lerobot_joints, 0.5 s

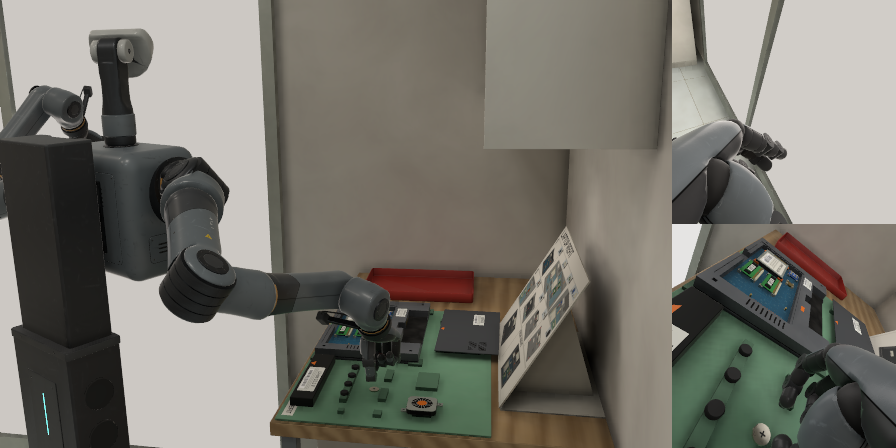R joints -56 53 22 130 69 -41 -21, 302 -441 38, 0 0 -100, 95 33 0, 12, tips 18 26 107, 26 67 109, 6 44 75, -13 40 67. L joints -41 54 86 133 -104 102 -66, 310 476 412, 75 -20 -63, 12 -90 43, 96, tips 17 13 122, 29 -106 123, 6 -107 125, -18 -107 121. Torso joints 683. Base. Camera -747 -1243 666, 74 63 -23, 65 -76 -3
{"right_j1.pos": -56.1, "right_j2.pos": 52.8, "right_j3.pos": 21.5, "right_j4.pos": 130.3, "right_j5.pos": 68.8, "right_j6.pos": -40.6, "right_j7.pos": -21.3, "right_grip.pos": 13, "right_thumb_x.pos": 17.7, "right_thumb_y.pos": 26.5, "right_thumb_z.pos": 107.2, "right_index_x.pos": 25.8, "right_index_y.pos": 66.7, "right_index_z.pos": 108.8, "right_middle_x.pos": 5.6, "right_middle_y.pos": 43.8, "right_middle_z.pos": 75.0, "right_ring_x.pos": -13.1, "right_ring_y.pos": 40.3, "right_ring_z.pos": 67.0, "left_j1.pos": -41.2, "left_j2.pos": 54.4, "left_j3.pos": 85.6, "left_j4.pos": 133.2, "left_j5.pos": -104.0, "left_j6.pos": 101.6, "left_j7.pos": -66.3, "left_grip.pos": 100, "left_thumb_x.pos": 16.8, "left_thumb_y.pos": 12.6, "left_thumb_z.pos": 122.0, "left_index_x.pos": 29.1, "left_index_y.pos": -106.0, "left_index_z.pos": 123.5, "left_middle_x.pos": 5.6, "left_middle_y.pos": -106.9, "left_middle_z.pos": 124.6, "left_ring_x.pos": -18.0, "left_ring_y.pos": -107.0, "left_ring_z.pos": 121.0, "t1.pos": 683.3, "forward.pos": 0.0, "left.pos": 0.0, "turn_left.pos": 0.0}

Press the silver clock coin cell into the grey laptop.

{"right_j1.pos": -54.8, "right_j2.pos": 52.6, "right_j3.pos": 19.2, "right_j4.pos": 128.9, "right_j5.pos": 67.5, "right_j6.pos": -39.7, "right_j7.pos": -21.5, "right_grip.pos": 13, "right_thumb_x.pos": 17.8, "right_thumb_y.pos": 26.6, "right_thumb_z.pos": 106.8, "right_index_x.pos": 25.7, "right_index_y.pos": 67.0, "right_index_z.pos": 109.4, "right_middle_x.pos": 5.6, "right_middle_y.pos": 44.1, "right_middle_z.pos": 74.7, "right_ring_x.pos": -13.1, "right_ring_y.pos": 40.3, "right_ring_z.pos": 67.1, "left_j1.pos": -41.2, "left_j2.pos": 54.4, "left_j3.pos": 85.5, "left_j4.pos": 133.2, "left_j5.pos": -104.0, "left_j6.pos": 101.6, "left_j7.pos": -66.2, "left_grip.pos": 100, "left_thumb_x.pos": 16.8, "left_thumb_y.pos": 12.6, "left_thumb_z.pos": 122.0, "left_index_x.pos": 29.1, "left_index_y.pos": -105.9, "left_index_z.pos": 123.5, "left_middle_x.pos": 5.6, "left_middle_y.pos": -106.9, "left_middle_z.pos": 124.6, "left_ring_x.pos": -18.0, "left_ring_y.pos": -107.0, "left_ring_z.pos": 121.0, "t1.pos": 683.3, "forward.pos": -0.1, "left.pos": 0.0, "turn_left.pos": 0.0}
